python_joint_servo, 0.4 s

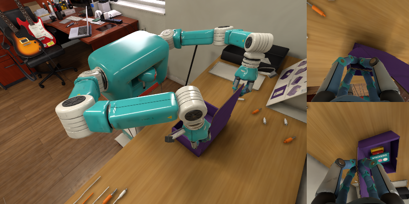R joints 109 56 -84 82 114 -79 -63, 558 -169 190, 14 23 -96, -37 92 16, 5, tips 0 -10 122, 7 0 121, 0 9 121, -8 0 122. L joints 96 46 -59 74 -81 92 23, 574 145 189, 12 -25 -96, 88 -42 22, 1, tips 0 8 122, 9 0 122, 0 -7 122, -9 0 122. Torso joints 311. Base. Camera 642 -446 672, -50 47 -73, 73 68 -6
right.servo_j([1.909, 0.979, -1.461, 1.425, 1.983, -1.376, -1.094])
right.gripper.move(0.005)
right.move_thumb(0.000, -0.010, 0.122)
right.move_index(0.007, 0.000, 0.121)
right.move_middle(0.000, 0.009, 0.121)
right.move_ring(-0.008, 0.000, 0.122)
left.servo_j([1.679, 0.811, -1.029, 1.289, -1.421, 1.611, 0.406])
left.gripper.move(0.001)
left.move_thumb(0.000, 0.008, 0.122)
left.move_index(0.009, 0.000, 0.122)
left.move_middle(0.000, -0.007, 0.122)
left.move_ring(-0.009, 0.000, 0.122)
torso.move(0.311)
base.move(0.000, 0.000, 0.000)

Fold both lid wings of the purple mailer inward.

right.servo_j([1.994, 1.007, -1.533, 1.641, 1.856, -1.283, -0.402])
right.gripper.move(0.000)
right.move_thumb(0.000, 0.004, 0.114)
right.move_index(-0.009, 0.000, 0.110)
right.move_middle(0.000, -0.007, 0.110)
right.move_ring(0.010, 0.000, 0.110)
left.servo_j([1.695, 0.870, -1.068, 1.548, -1.520, 1.542, 1.092])
left.gripper.move(0.000)
left.move_thumb(0.000, -0.005, 0.114)
left.move_index(-0.011, 0.000, 0.109)
left.move_middle(0.000, 0.012, 0.110)
left.move_ring(0.010, 0.000, 0.110)
